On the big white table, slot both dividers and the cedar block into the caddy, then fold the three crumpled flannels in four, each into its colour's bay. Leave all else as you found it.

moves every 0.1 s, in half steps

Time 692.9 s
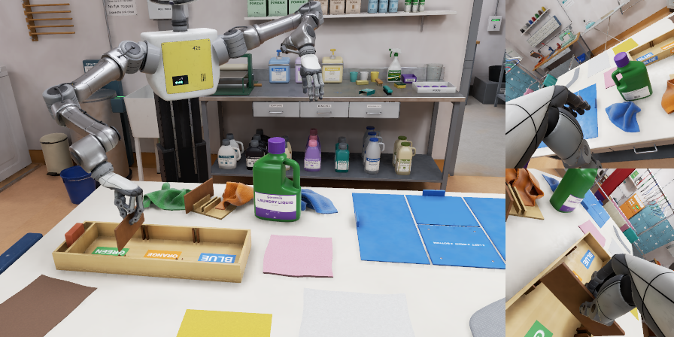C524 R410655519499598478600499490001t517540634i526559635m507557635r489546560e339585601 L556597651500600500479500598104t509510633i525388635m507387635r489387631e571531762

R500500502508494497500t500512496
R500500502504496499500t500512496
R498502502502498500500t500512496
R498504502t500512496
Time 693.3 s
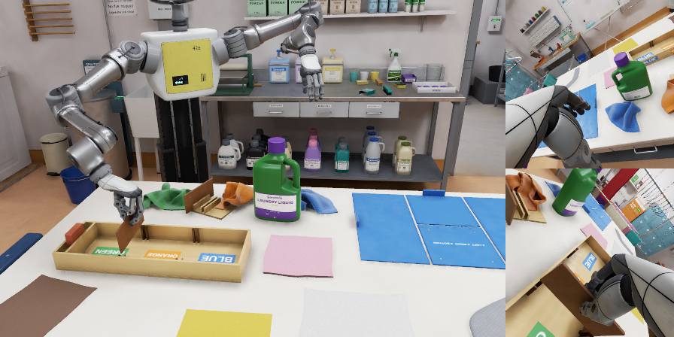C524 R410656519501598482600498494001t517540634i526559635m507557635r489546560e341586600 L556597651500600500479500598104t509510633i525388635m507387635r489387631e571531762

R498508502t499512496
R500508498t499512496
R499508496t499512496
R500506498498500500500t499512496i499496499
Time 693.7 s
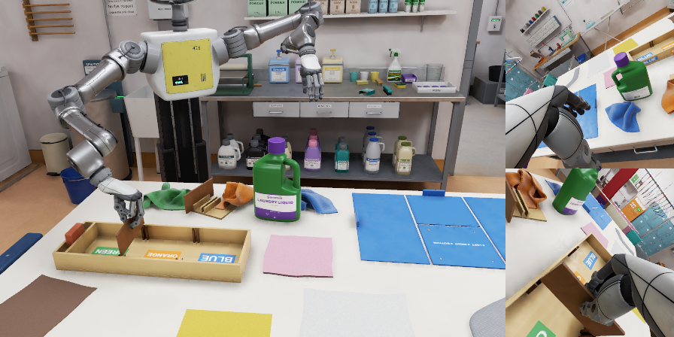C524 R410659518501598482600498494001t517540634i526559635m507557635r489546560e343587600 L556597651500600500479500598104t509510633i525388635m507387635r489387631e571531762

R498508500496500501500t499512496
R499510504494500501500t499512496
R499514508492500501500t499512496i499496498
R497520509492500501500t499512496
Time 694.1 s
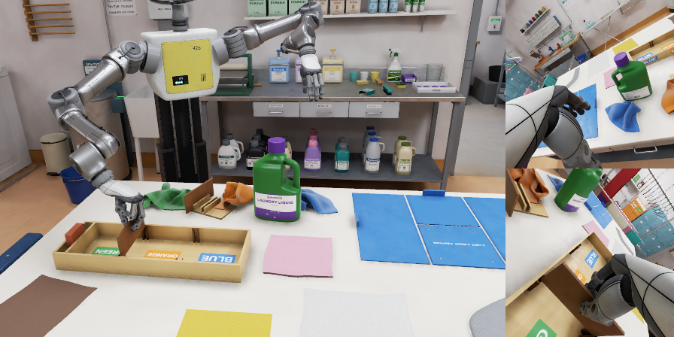C524 R410661519500598478600498494001t517540634i526559635m507557635r489546560e342588601 L556597651500600500479500598104t509510633i525388635m507387635r489387631e571531762

R499526508494500501500t499512496
R501532508496500501500t499512496
R501538506496500501500t499512496
R499534504t499512496
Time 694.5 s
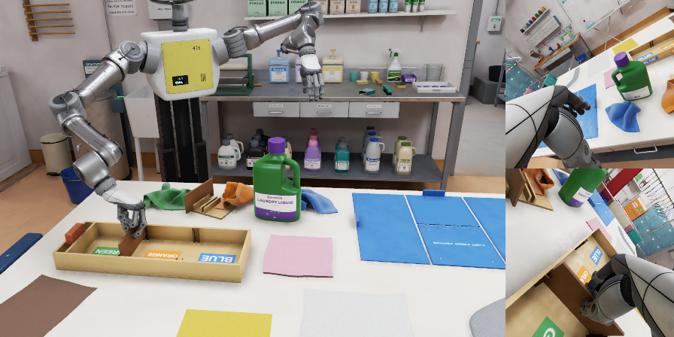C524 R410669519500597475600499494001t517540634i526559635m507557635r489546560e342592602 L556597651500600500479500598104t509510633i525388635m507387635r489387631e571531762

R499524504t499512496
R499514504t499512496
Rt499512496e510500496
Rt499512496
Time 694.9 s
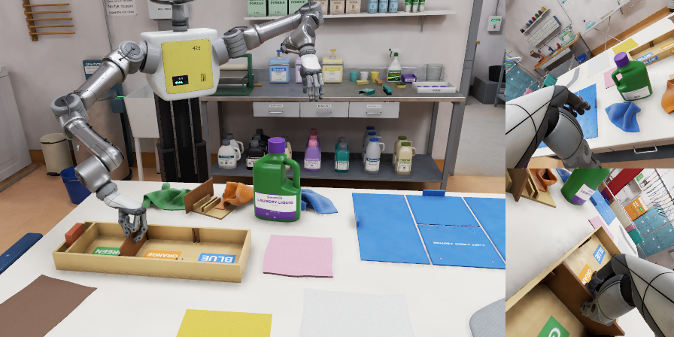C524 R410672520500597475600499494001t517540634i526559635m507557635r489546560e343594602 L556597651500600500479500598104t509510633i525388635m507387635r489387631e571531762

Rt499512496
Rt499512496
Rt499506498i500498499m499496498
Rt500501500i500499500m500499500
Rt500499500i500501500m500501500
hold
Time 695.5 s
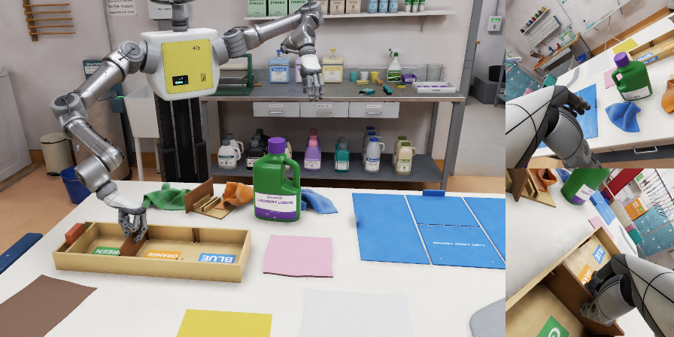C524 R410672520500597475600499494005t516538635i526560635m507558636r489546560e343594602 L556597651500600500479500598104t509510633i525388635m507387635r489387631e571531762

Rt500499500i500502500m500501500
Rm500501500
Rt499495500i500505500m500506500r500500501
Rt499493499i500508500m500511499r500498505
Rt498490499i500511500m500513499r500499506
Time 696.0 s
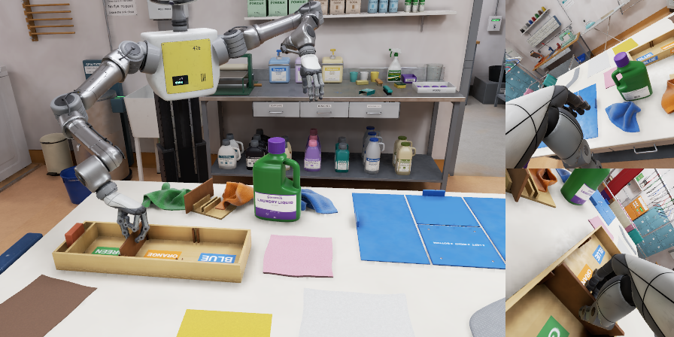C524 R410672520500597475600499494013t516535634i526565635m507564635r489546561e343594602 L556597651500600500479500598104t509510633i525388635m507387635r489387631e571531762

Rt499494500i500508500m500509500r500499506
Rr500499506
Rr500499505
hold
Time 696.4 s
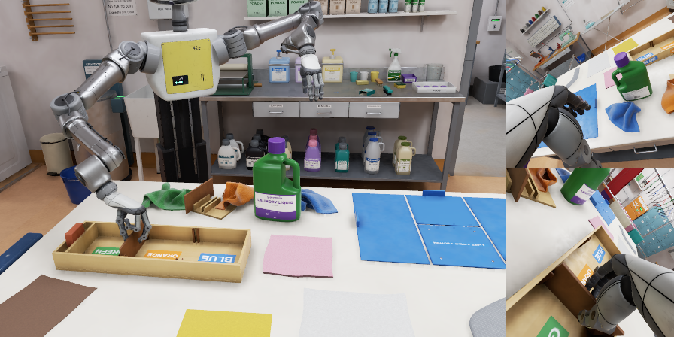C524 R410672520500597475600499494028t515528634i526573635m507573635r489544570e343594602 L556597651500600500479500598104t509510633i525388635m507387635r489387631e571531762

hold
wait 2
R498490502
R498476502
R501458506
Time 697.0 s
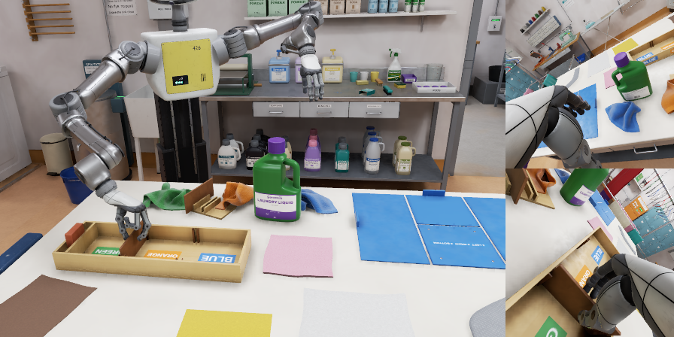C524 R410669520500597475600499494028t515528634i526573635m507573635r489544571e342593602 L556597651500600500479500598104t509510633i525388635m507387635r489387631e571531762

R504442512500502500500
R512434524500506500500t500498500i500502500m500502500
R521432543500512500500
R531442564500516500500
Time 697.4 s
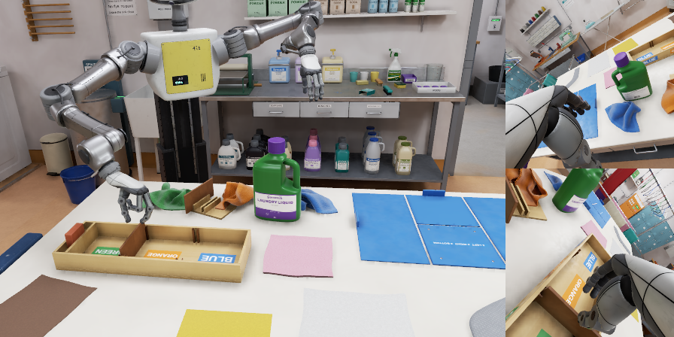C524 R412657524498597475599499489031t515527634i526574635m507574635r489544571e335585603 L556597651500600500479500598104t509510633i525388635m507387635r489387631e571531762

R540452581500518500500
R548468594502518500500
R550480597502518498500
R551492599502516500500
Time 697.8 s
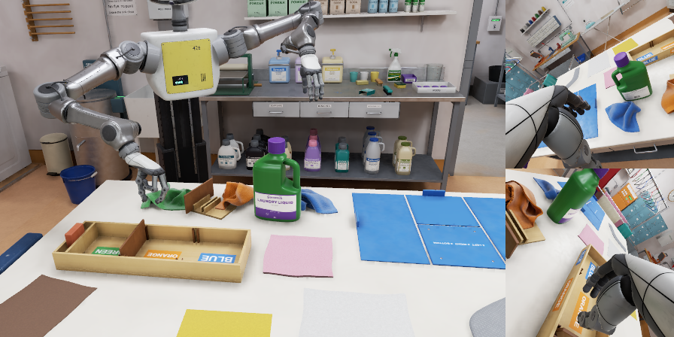C524 R423650544495597475597499475032t515527634i526575635m507575635r489544571e328584607 L556597651500600500479500598104t509510633i525388635m507387635r489387631e571531762

R551496599500516500500
R553498599500516500500
R553500599500514500500
R551500599500514500500
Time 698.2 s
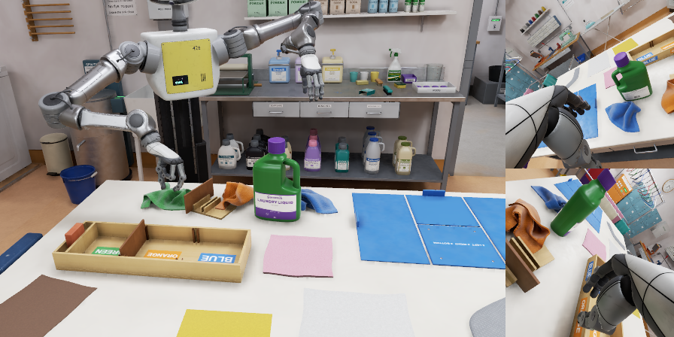C524 R433649564492597476594499465032t515527634i526575635m507575635r489544571e329594609 L556597651500600500479500598104t509510633i525388635m507387635r489387631e571531762

R551502599500516500500
R550508597500514500500
R548518595502514500500e552560506
R545526590502512502500
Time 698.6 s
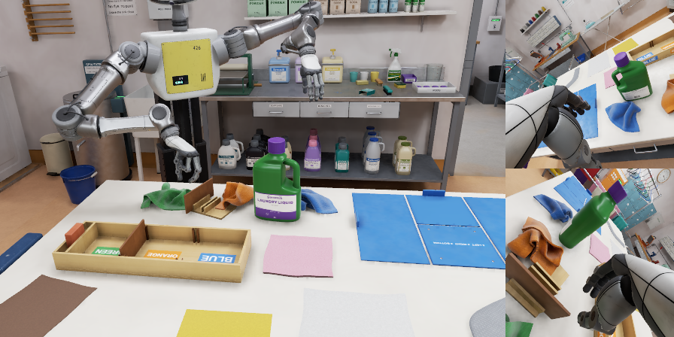C524 R444652584489597477589499455032t515527634i526575635m507575635r489544571e337607611 L556597651500600500479500598104t509510633i525388635m507387635r489387631e571531762

R542534582500510502500
R534536569500508500500
R523528551500506500500
R513516528
